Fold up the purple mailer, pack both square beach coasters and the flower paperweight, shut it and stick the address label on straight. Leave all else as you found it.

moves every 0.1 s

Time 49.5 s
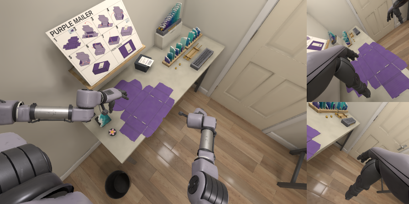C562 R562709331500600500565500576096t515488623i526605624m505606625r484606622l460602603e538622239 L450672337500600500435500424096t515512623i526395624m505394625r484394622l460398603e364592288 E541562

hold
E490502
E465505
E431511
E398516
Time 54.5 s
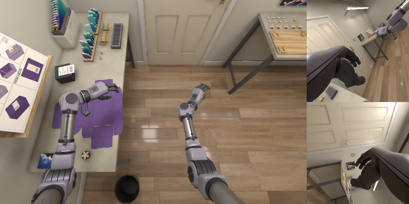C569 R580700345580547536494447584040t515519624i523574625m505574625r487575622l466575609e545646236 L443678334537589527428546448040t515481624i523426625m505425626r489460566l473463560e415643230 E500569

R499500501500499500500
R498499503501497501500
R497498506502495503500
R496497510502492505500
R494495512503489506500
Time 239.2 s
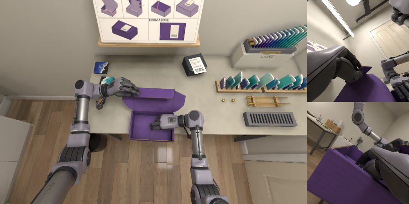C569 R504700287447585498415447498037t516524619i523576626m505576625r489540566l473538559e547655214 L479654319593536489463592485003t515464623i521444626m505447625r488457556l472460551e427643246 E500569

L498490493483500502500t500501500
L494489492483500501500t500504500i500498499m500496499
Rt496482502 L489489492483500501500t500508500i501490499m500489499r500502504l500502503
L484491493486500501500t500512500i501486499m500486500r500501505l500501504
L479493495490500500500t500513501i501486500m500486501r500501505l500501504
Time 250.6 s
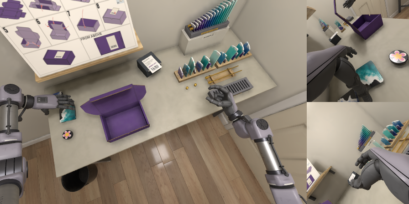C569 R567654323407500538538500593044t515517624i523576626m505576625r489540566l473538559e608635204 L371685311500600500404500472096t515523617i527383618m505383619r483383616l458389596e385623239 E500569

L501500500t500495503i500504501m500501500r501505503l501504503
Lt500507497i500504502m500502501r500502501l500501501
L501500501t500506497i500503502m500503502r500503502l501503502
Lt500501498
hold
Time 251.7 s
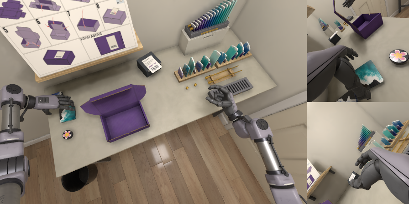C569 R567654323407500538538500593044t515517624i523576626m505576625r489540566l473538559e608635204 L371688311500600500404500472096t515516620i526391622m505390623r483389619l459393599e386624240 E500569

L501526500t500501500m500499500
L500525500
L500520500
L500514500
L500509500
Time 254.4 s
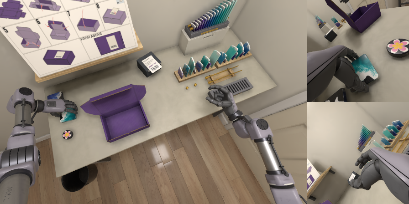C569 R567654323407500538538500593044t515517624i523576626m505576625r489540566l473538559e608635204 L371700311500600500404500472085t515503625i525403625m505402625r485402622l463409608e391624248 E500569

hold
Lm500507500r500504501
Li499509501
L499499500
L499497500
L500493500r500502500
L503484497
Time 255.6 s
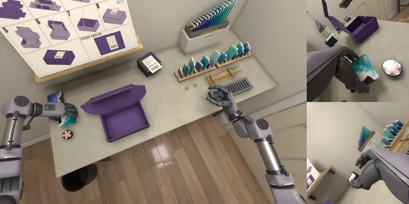C569 R567654323407500537537500593044t515517624i523576626m505576625r489540566l473538559e608635204 L381688301499600500404499472085t515503625i525404625m505403625r485403622l463409608e381626222 E500569

L538486463500499499500
L539486464500498499500
L542487468
L544488473500498499500
L547489485
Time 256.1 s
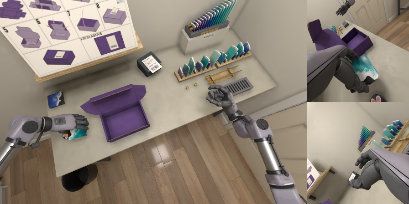C569 R567654323407500538538500593044t515517624i523576626m505576625r489540566l473538559e608635204 L402681283499600500405499470085t515503625i525404625m505403625r485403622l463409608e370613201 E500569

L549490495500498499500
L553491502
L553492506500499499500
L553494512501498499500
L552498516
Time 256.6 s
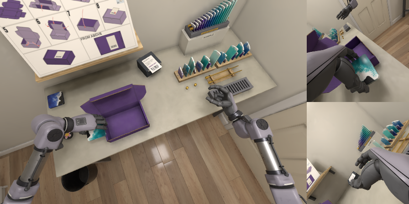C569 R567654323407500538538500593044t515517624i523576626m505576625r489540566l473538559e608635204 L429677284500600500406500467085t515503625i525404625m505403625r485403622l463409608e392636199 E500569

L551502519500498500500
L551503521500498500500
L548503521500497500500
L545502519
L535502514499499500500
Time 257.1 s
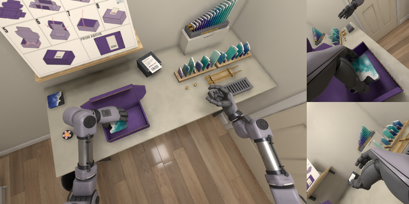C569 R567654323407500538538500593044t515517624i523576626m505576625r489540566l473538559e608635204 L454678294500600500407500463085t515503625i525404625m505403625r485403622l463409608e439654212 E500569

L523501510500499500500
L510500505
hold
hold
hold
hold
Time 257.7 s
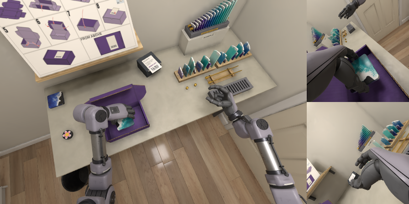C569 R567654323407500538538500593044t515517624i523576626m505576625r489540566l473538559e608635204 L460679297500600500407500462085t515503625i525404625m505403625r485403622l463409608e450653215 E500569

L499506500
L500514500
L500522499
L500527500
L499530500
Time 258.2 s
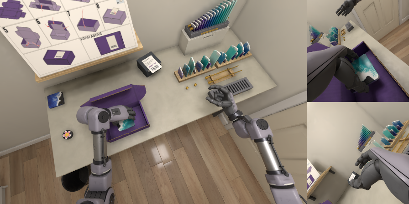C569 R567654323407500538538500593044t515517624i523576626m505576625r489540566l473538559e608635204 L460687297500600500407500462085t515503625i525404625m505403625r485403622l463409608e449653213 E500569

L500529500
L500525500
L500519500
L500512500
L500507500
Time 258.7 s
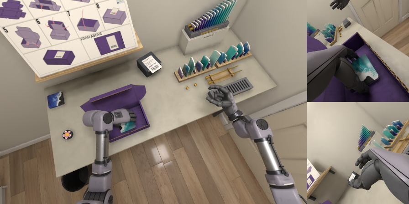C569 R567654323407500538538500593044t515517624i523576626m505576625r489540566l473538559e608635204 L460699297500600500407500462085t515503625i525404625m505403625r485403622l463409608e448653212 E500569

L501503500
L500501500
hold
hold
Lt501491501i500504501m500503500r500501500
Lt501500500i500500501m500501500r500500501
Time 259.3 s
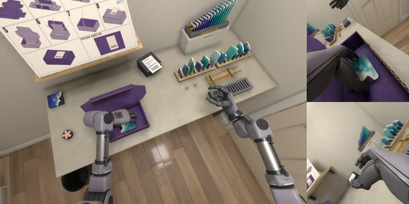C569 R567654323407500538538500593044t515517624i523576626m505576625r489540566l473538559e608635204 L460700297500600500407500462085t516504624i525403625m505403625r485403622l463409608e448653211 E500569

Lt500501500i500499500m500499500r500499500l500499500
Lm500499500r500499500
Lt499500500i500499499m500499500r500499500l500499499
Lt500501500i500499500m500498500r500498500l500498499
Lt500504500i500495500m500495500r500495500l499494498
Lt500508498i501493499m500492500r499492499
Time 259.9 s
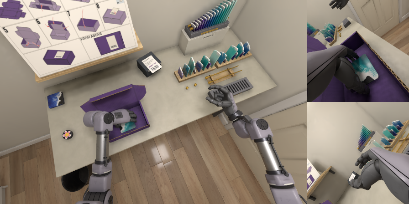C569 R567654323407500538538500593044t515517624i523576626m505576625r489540566l473538559e608635204 L460699297500600500407500462093t516507624i525400625m505400625r484400622l463409608e448653211 E500569

Lt500509496i501491497m500490498r499490497l497487493
Lt500508496i501493496m500492497r499492497l497485491
Lm500495498l498489494
Li500497499
Ll500498499
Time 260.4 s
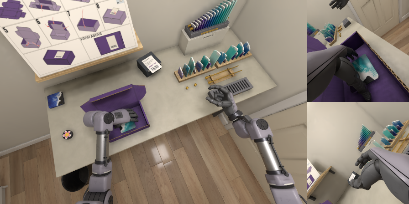C569 R567654323407500538538500593044t515517624i523576626m505576625r489540566l473538559e608635204 L460699297500600500407500462096t515518620i526390621m505389623r483389619l459394601e448653211 E500569

Ll500499499
Ll500499499
Lt500500499l500499499
Ll500499499
hold
Ll500499499
hold
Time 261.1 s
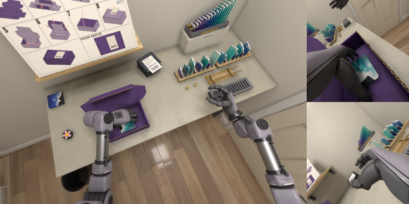C569 R567654323407500538538500593044t515517624i523576626m505576625r489540566l473538559e608635204 L460699297500600500407500462096t515517620i527389622m505389623r483389619l460398603e448653211 E500569

L500498500l500499499
L500495500
L500488500l499497498
L500480500
L500470500
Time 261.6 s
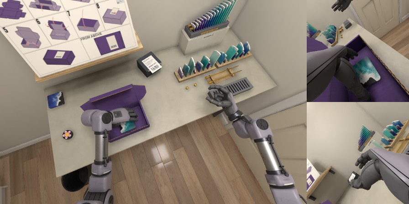C569 R567654323407500538538500593044t515517624i523576626m505576625r489540566l473538559e608635204 L460693297500600500407500462096t515517620i527389622m505389623r483389619l460399603e448653212 E500569

L500462500
L499464499
L497475498499499500500
L489484491499496500500
L478488482499492500500
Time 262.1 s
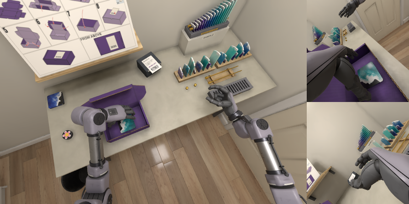C569 R567654323407500538538500593044t515517624i523576626m505576625r489540566l473538559e608635204 L457679294500600500409500459096t515517620i527389622m505389623r483389619l460398603e447654213 E500569

L466491472500488500500
L459494466500485500500
L457496464500484500500l500498499
L456497464500483500500
L455499471500483500500
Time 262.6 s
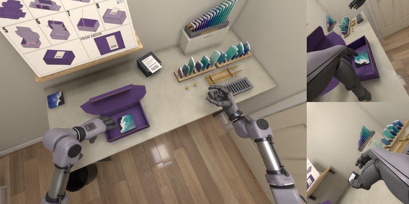C569 R567654323407500537537500593044t515517624i523576626m505576625r489540566l473538559e609634204 L436676277500600500424500435096t515517620i527389622m505389623r483389619l460397602e410644187 E500569

L454503484500483500500l499496498
L453507501500482500500
L451510515500481500500
L450512522501481500500
L450513525501481500500
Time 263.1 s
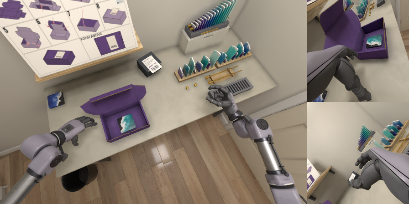C569 R567654323407500538538500593044t515517624i523576626m505576625r489540566l473538559e609635204 L411681280500600500449500414096t515517620i527389622m505389623r483389619l460395601e376616183 E500569

L451513527501481500500
L451511531501481501500
L453509534500481501500
L457507537500482501500
L458506539500483501500
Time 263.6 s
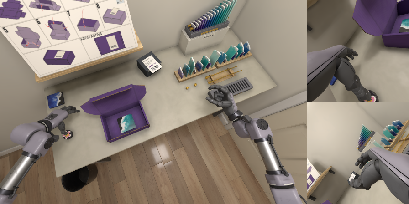C569 R567654323407500538538500593044t515517624i523576626m505576625r489540566l473538559e608635204 L387685297501600500480500402096t515517620i527389622m505389623r483389619l460395601e376620193 E500569

L459506540501483501500
L458505540501482501500
L459503540500482501500
L459501540500482501500
L460498541500481501500
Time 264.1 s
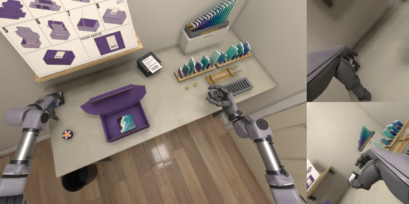C569 R567654323407500538538500593044t515517624i523576626m505576625r489540566l473538559e608635204 L365687317501600500511500401096t515517620i527389622m505389623r483389619l460395601e384630212 E500569

L461497539500481501500
L461497539500482501500
L469497533500485501500
L479498524500489501500
L491500514500494501500
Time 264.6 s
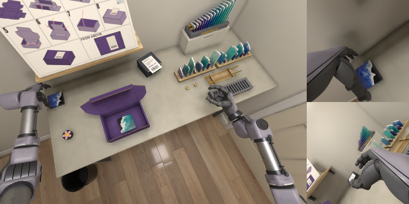C569 R567654323407500538538500593044t515517624i523576626m505576625r489540566l473538559e608635203 L348685333500600500537500407096t515517620i527389622m505389623r483389619l460395601e391631236 E500569

L498501506
hold
hold
hold
hold
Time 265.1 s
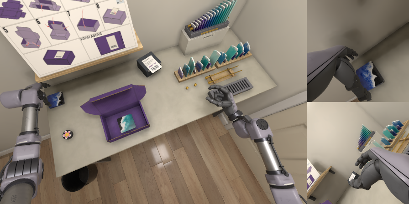C569 R567654323407500538538500593044t515517624i523576626m505576625r489540566l473538559e608635204 L348685334500600500538500408096t515517620i527389622m505389623r483389619l460395601e392631238 E500569

L500506500
L500513500
L500521500
L500526500
L500526500
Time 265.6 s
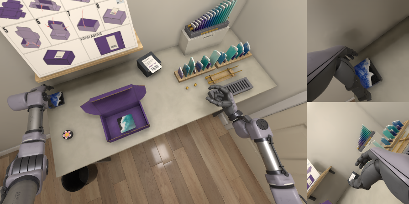C569 R567654323407500538538500593044t515517624i523576626m505576625r489540566l473538559e608635204 L348695334500600500538500408096t515517620i527389622m505389623r483389619l460395601e395631241 E500569

L501521500
L500514500
L500509500
hold
L500501500
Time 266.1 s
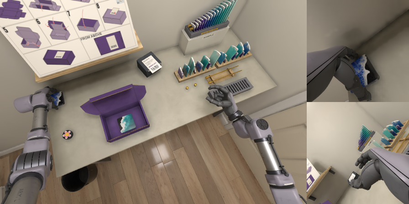C569 R567654323407500538538500593044t515517624i523576626m505576625r489540566l473538559e608635204 L348700334500600500538500408096t515517620i527389622m505389623r483389619l460395601e398631244 E500569

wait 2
Lt500498502i499506503m500504502r500503502l501506503
Lt500497502i499507503m500505502r500505503l501507504
Lt500496502i499507503m500505502
Lt500495502i499505501m500505501r501506501l501503501
Li500503501r501506500l501504502
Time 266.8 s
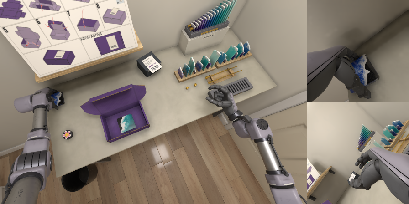C569 R567654323407500538538500593044t515517624i523576626m505576625r489540566l473538559e608635204 L348700334500600500538500408096t516514622i526397625m505394625r484394622l461403606e398632244 E500569

Li500504500m500505500l501505502
Lt500497501i499506500m500506500r500505500l501505502
Lt499497501m500506500r500505500
Lt499494501i500505500m500506500r500505500l501503501
Lt500492501i499505500m500506500r500505500l501504501
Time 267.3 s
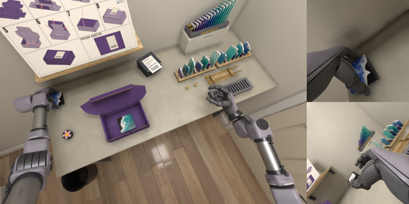C569 R567654323407500538538500593044t515517624i523576626m505576625r489540566l473538559e608635204 L348700334500600500538500408090t515508624i525404625m505403625r485403622l463411609e398632244 E500569

Li499505500m500506500r500505500l501505500
Lt500497501i500501500m500501500r501506500l500501500
Lt500490502i500504501m500501500r500501500l499497499
Lt500482503i500507501m500502500r500501500
Lt500477502i499509501m500504500r500502500
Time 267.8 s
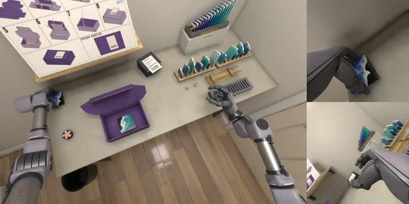C569 R567654323407500538538500593044t515517624i523576626m505576625r489540566l473538559e608635204 L348700334500600500538500408086t515506624i525406625m505405625r485405621l463412609e398632244 E500569

Lt500479502i499510501m500505500
Lm500506500r500504501
Li499511501
hold
Lr500503500
hold
L500498500
L500495500
L501489499500501500500
L503481496500503500500
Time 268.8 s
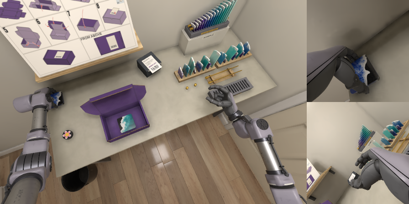C569 R567654323407500538538500593044t515517624i523576626m505576625r489540566l473538559e608635204 L348698334500600500538500407085t515505624i525405625m505405625r485404621l463411609e397632243 E500569

L510478490500508500500
L517483482500513499500
L523489476500517499500
L526492474500519500500
L526493475500520500500
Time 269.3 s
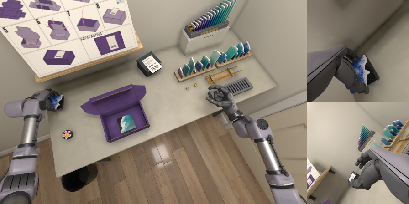C569 R567654323407500538538500593044t515517624i523576626m505576625r489540566l473538559e608635204 L357690324499600500515501401085t515505624i525405625m505405625r485404621l463411609e389633225 E500569

L526494475500520499500
L524494476499520499500
L523494478499520499500
L520494481500520499500
L515496485500520499500
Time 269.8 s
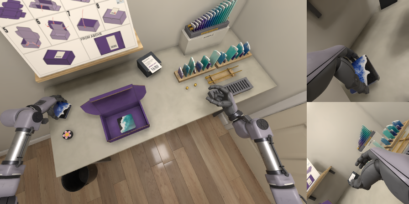C569 R567654323407500538538500593044t515517624i523576626m505576625r489540566l473538559e608635204 L369687313499600500480500402085t515505624i525405625m505405625r485404621l463411609e380626211 E500569

L510497489500520499500
L508497493500520499500
L510497491500520499500t501481502r500504501
L516496486500520499500
L524495481500520500500
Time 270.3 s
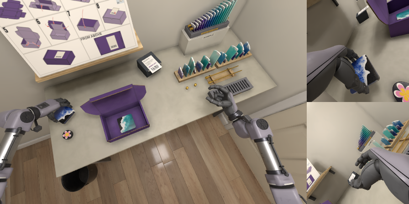C569 R567654323407500538538500593044t515517624i523576626m505576625r489540566l473538559e608635204 L376686307500600500446500416085t515505624i525405625m505405625r485404622l463411609e375621209 E500569

L532493476500520500500
L538492472499520500500r500502500
L539492471499520499500
L540492471499520499500
L540491471500519499500
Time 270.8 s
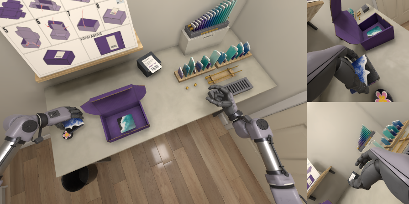C569 R567654323407500538538500593044t515517624i523576626m505576625r489540566l473538559e608635204 L395682293500600500420500441085t515505624i525405625m505405625r485404622l463411609e370614202 E500569

L540491474500518500500
L543492477500516500500
L548494486499512499500
L552495496499507499500
L555496506
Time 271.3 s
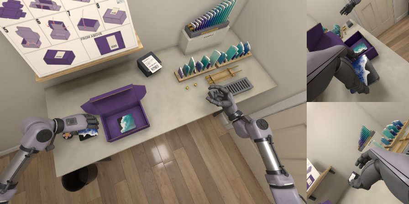C569 R567654323407500538538500593044t515517624i523576626m505576625r489540566l473538559e608635204 L418678283500600500407500462085t515505624i525405625m505405625r485404622l463411609e379624198 E500569

L556497510
L556498512
L554499516500500500500
L553501519
L551503521
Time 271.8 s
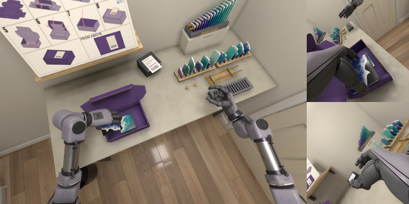C569 R567654323407500538538500593044t515517624i523576626m505576625r489540566l473538559e608635204 L446678291500600500407500462085t515505624i525405625m505405625r485404622l463411609e425652207 E500569

L543502518
L531501513
L516501507
L506501503
hold
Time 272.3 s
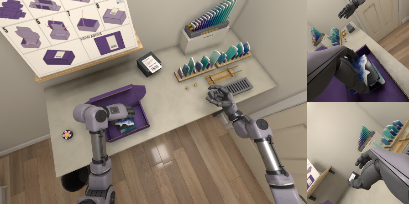C569 R567654323407500538538500593044t515517624i523576626m505576625r489540566l473538559e608635204 L460679296500600500407500462085t515505624i525405625m505405625r485404622l463411609e450653215 E500569

hold
hold
L499507500
L499516500
L500526499
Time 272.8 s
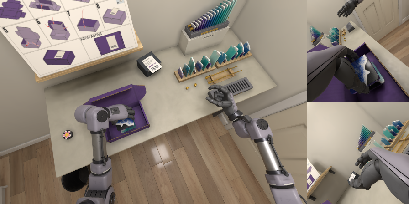C569 R567654323407500538538500593044t515517624i523576626m505576625r489540566l473538559e608635204 L460683297500600500407500462085t515505624i525405625m505405625r485404622l463411609e449653214 E500569

L500531500
L500530500
L499525500
L500517500
L500510500
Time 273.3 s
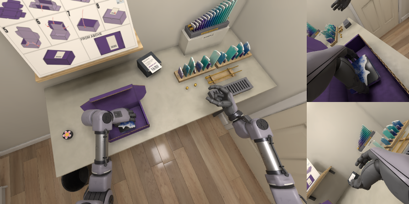C569 R567654323407500538538500593044t515517624i523576626m505576625r489540566l473538559e608635204 L460696297500600500407500462085t515505624i525405625m505405625r485404622l463411609e448653212 E500569

L500504500
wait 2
Lt501491501i500505500m500503500r500502500
Lt501500500i500501500m500501500r500501500
Lt500501500i500499500m500499500r500499500l500499500
hold
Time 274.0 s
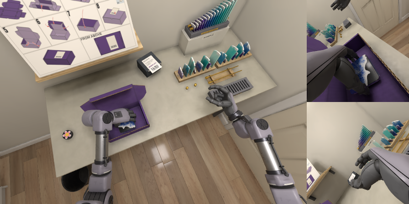C569 R567654323407500538538500593044t515517624i523576626m505576625r489540566l473538559e608635204 L460696297500600500407500462089t515508624i525404625m505404625r485403622l463410609e448653212 E500569

Lt499500500i500499500m500498500r500498500l500498500
Li500499500r500498500
Lt500504499i501495500m500495500r499494500l499496498
Lt500508498i501491499m500491500r499493500l498492497
Lt501510496i501489497m500488498r499489498l498491496
Lt500508496i501491496m500490497r499491497l497487493
Lt500503498m500494498
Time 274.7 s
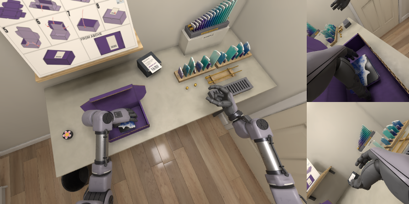C569 R567654323407500538538500593044t515517624i523576626m505576625r489540566l473538559e608635204 L460696297500600500407500462096t515517621i526392623m505391623r484391620l460399604e448653212 E500569

Li500497499
hold
hold
L500497500
L500493500
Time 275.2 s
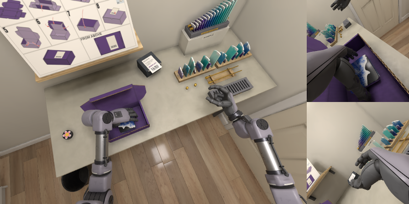C569 R567654323407500538538500593044t515517624i523576626m505576625r489540566l473538559e608635204 L460696297500600500407500462096t515518620i527389622m505388623r483389619l459394601e448653212 E500569

L500483500
L501469500
L500465500
L499473500
L492481497500502500500
